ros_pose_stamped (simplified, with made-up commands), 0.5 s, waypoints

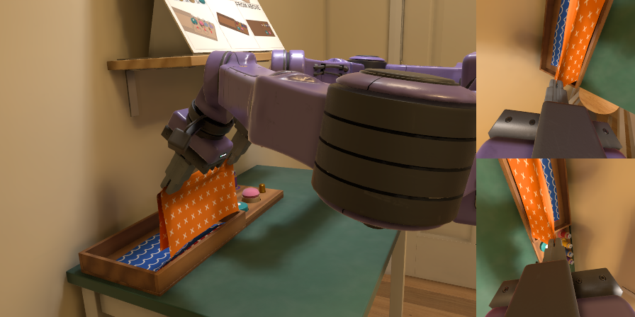R 534 127 177, 61 2 -79, 79 4 61, 2. L 528 318 177, 61 2 -79, -79 -3 -61, 2. Base. Camera 90 794 373, 52 -82 -24, -85 -53 -5
right_pose: {position: {x: 0.5339, y: 0.1271, z: 0.1765}, orientation: {x: 0.655, y: 0.684, z: 0.231, w: 0.224}}
right_gripper: {position: 0.0019}
left_pose: {position: {x: 0.5277, y: 0.3181, z: 0.1767}, orientation: {x: -0.682, y: 0.658, z: -0.224, w: 0.229}}
left_gripper: {position: 0.0018}
base: {forward: 0.0000, left: 0.0000, turn_left: 0.000}

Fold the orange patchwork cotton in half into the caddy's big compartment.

right_pose: {position: {x: 0.6021, y: 0.1358, z: 0.1684}, orientation: {x: 0.632, y: 0.663, z: 0.287, w: 0.278}}
right_gripper: {position: 0.0000}
left_pose: {position: {x: 0.5953, y: 0.3269, z: 0.1689}, orientation: {x: -0.660, y: 0.637, z: -0.278, w: 0.286}}
left_gripper: {position: 0.0000}
